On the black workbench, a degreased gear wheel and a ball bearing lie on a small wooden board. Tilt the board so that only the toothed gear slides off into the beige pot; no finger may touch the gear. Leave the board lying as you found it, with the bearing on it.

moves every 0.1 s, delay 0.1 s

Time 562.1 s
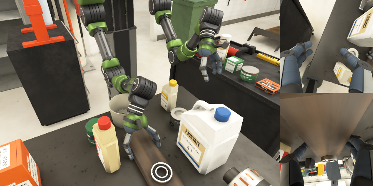C537 R501650358527586458588496548094t500447646i512558648m488558647e463633461 L574605419527590466431494428074t500546645i512456647m488455646e553623502

R504504491
R507504485
R511504477
R514504473
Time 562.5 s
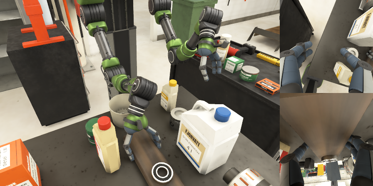C537 R502650355527587458587496549094t500447646i512558647m488558647e465630458 L573605420527590466431494428074t500546645i512456647m488455646e553623502

R516505471
R516505470
R516505470
R516505471
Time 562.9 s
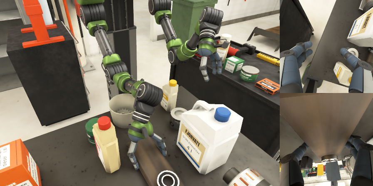C537 R507650346527587459587496549094t500447646i512558647m488558647e468619451 L574605420527590466431494428074t500546645i512456647m488455646e553623502

R515505473
R513505477
R509505483
R506505489t500524499i500481501m500475500
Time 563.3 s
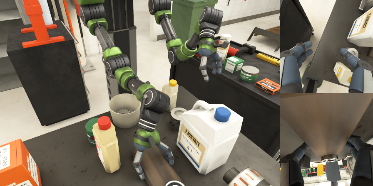C537 R512650337527587459587496549094t500447646i512558647m488558647e472605445 L574605420527590466431494428074t500546645i512456647m488455646e553623502

R503505494t500508501i500494501m500491501
Rt500499500i500501500m500501500
Rt500498500i500502500m500502500
Rt500497500i500503501m500502501
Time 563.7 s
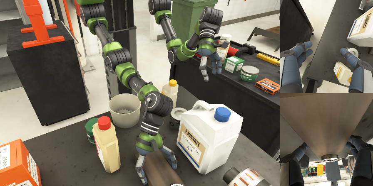C537 R513650335527587458587496549097t500445646i512560647m488560646e473601443 L573605420527590466431494428074t500546645i512456647m488455646e553623502

Rt500496500i500503501m500503500
Rt500490499i500506500m500504500
Ri500506500m500502500
Ri500506500
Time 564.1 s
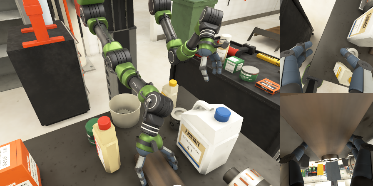C537 R513650334527587458587496549108t500439646i512564647m488564647e473600443 L573605419527590466431494428074t500546645i512456647m488455646e553623502

Rt500498500i500505500
hold
Ri500498500
Ri500495500
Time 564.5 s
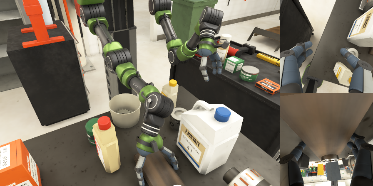C537 R514650334527587458587497548115t500435646i512571646m488564647e473601443 L574605419527590466431494428074t500546645i512456647m488455646e553623502

hold
Rt500501500i500498501
Rt500507502i500494503m500495501
Rt500512502i500490503m500492501
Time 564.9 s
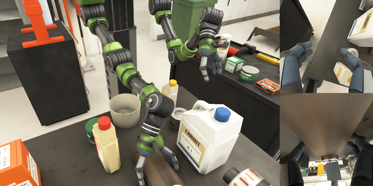C537 R514651334527587458587497548116t500434645i512570646m488564647e473601443 L574605419527590466431494428074t500546645i512456647m488455646e553623502

R499503504t500513502i500488503m500491501
R498503507t500511501i500488503m500493501
R494503511t500506500i500490502
R490503517t500500499i500494501m500499500
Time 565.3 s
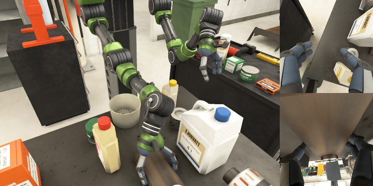C537 R514650335527586457588497548101t500444647i512567647m488558648e472603444 L574605419527590466431494428074t500546645i512456647m488455646e553623502

R487503522t500495499i500499500m500503499
R486503525m500502499
R487503523
R490503518t500495500i500497500m500503500
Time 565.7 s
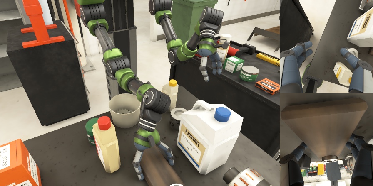C537 R510650341527586457588497548107t500440646i512567646m488560647e469617450 L573605419527590466431494428074t500546645i512456647m488455646e553623502

R494503512
hold
R498503504
hold
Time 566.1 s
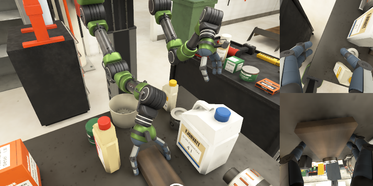C537 R508650344527586457588497548112t500435646i512566646m488563647e468620451 L574605419527590466431494428074t500546645i512456647m488455646e553623502

Rt500513501i500491503m500490501
Rt500526500i500481503m500480501
Rt500538498i500470503m500471500
Rt500535496i500468502m500472499
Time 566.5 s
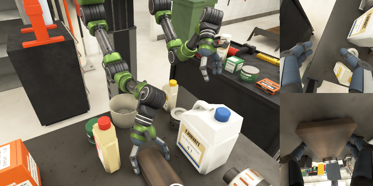C537 R508650345527586457588497548098t500446646i512564646m488558647e468620452 L574605420527590466431494428074t500546645i512456647m488455646e553623502

Rt500534496i500467501m500464498
R498504500t500533495i500468500m500460497
hold
hold
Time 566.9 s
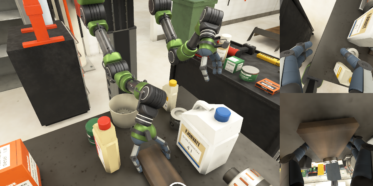C537 R509650345527587458587496548094t500449646i512560646m488560647e468620451 L574605420527590466431494428074t500546645i512456647m488455646e553623502

R499504498
R500504494
R504504488
R507504481
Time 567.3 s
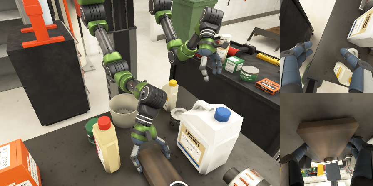C537 R509650344527587458587496549094t500449646i512560646m488559646e469618450 L573605420527590466431494428074t500546645i512456647m488455646e553623502

R510504478
R511504477i500471500
R510504482
R507504488t500526498i500479502m500471500
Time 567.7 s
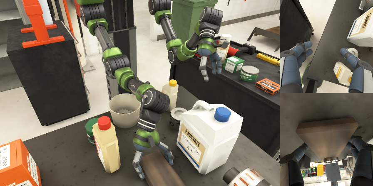C537 R512650337527587459587496549094t500448645i512559646m488559646e472605445 L573605419527590466431494428074t500546645i512456647m488455646e553623502

R504504494t500509500i500493501m500490501
Rt500499500i500501500m500501500
Rt500498500i500502500m500502500
Rt500497500i500503501m500503500
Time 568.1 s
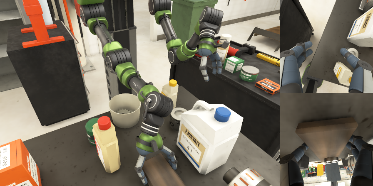C537 R513650335527587459587496549097t500446645i512560645m488560646e473600443 L573605420527590466431494428074t500546645i512456647m488455646e553623502

Rt500496500i500504501m500504500
Rt500487500i500508501m500508500
Rt500490500i500508500m500504500
Rt500493500i500507500m500499500
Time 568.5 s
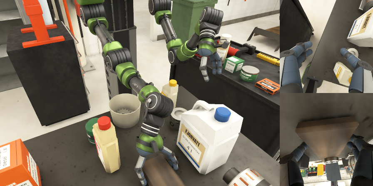C537 R514650334527587458587496549112t500438645i512567646m488567646e473600443 L574605419527590466431494428074t500546645i512456647m488455646e553623502

Rt500497500
R499503503i500501501
Rt500501500i500498501
R499502503t500507501i500493502m500496501
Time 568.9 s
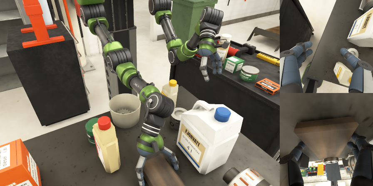C537 R514651334527587458587497549118t500433645i512573646m488564646e473600443 L574605419527590466431494428074t500546645i512456647m488455646e553623502

Rt500513502i500488503m500492502
Rt500517503i500484504m500488502
Rt500511502i500486503m500493501
Rt500505500i500490502m500496500
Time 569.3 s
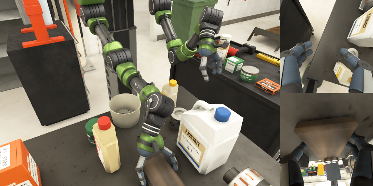C537 R514650334526587457587497549103t500444647i512568647m488558648e473600443 L574605420527590466431494428074t500546645i512456647m488455646e553623502

R498502502t500496499i500497500m500503499 L500498500
R498497502t500495499i500499500e501488499 L500492500e501492499
R498488502e501480499 L500484501e501484500
R498477502t500494500i500497501m500504500e501472499 L499475501e501476499
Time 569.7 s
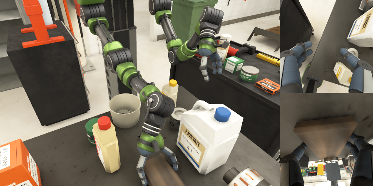C537 R514650334526587458587497548106t500440646i512568646m488560647e473598443 L574604419527590467431494428074t500546645i512456647m488455646e553621502

R499467503t500495499i500497500m500504499e501469499 L499468502e501470498
R499463504m500503500e501468499 L499465503e502468497
R499466504e501467499 L500467502e502469498
R499470503t500499500m500501500e501466498 L500471501e501471499
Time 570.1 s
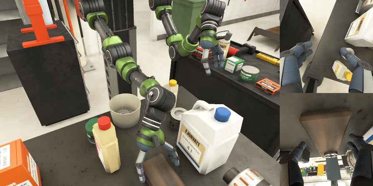C537 R514640334526587458587498548112t500435645i512564647m488564647e473590443 L573594419527590466431494428074t500546645i512456647m488455646e553611501

R499472503e501466498 L500473501e501472500
R499472502e501466498 L500473501e501472500
R499472503e501467498 L500473502e501473500
R499471503e501467498 L500472502e501472500
